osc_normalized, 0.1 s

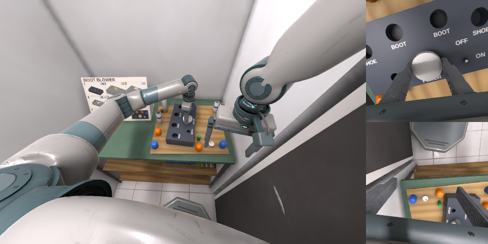R 353 -74 327, 0 0 -100, 0 100 0, 128. L 640 124 99, 0 0 -100, 100 0 0, 62. Camera 129 20 708, 61 16 -78, 26 -97 0

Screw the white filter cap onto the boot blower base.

[0.000, 0.000, 0.000, 0.000, 0.000, 0.000, -1.00, 0.000, 0.000, 0.000, 0.000, 0.000, 0.000, 0.12]
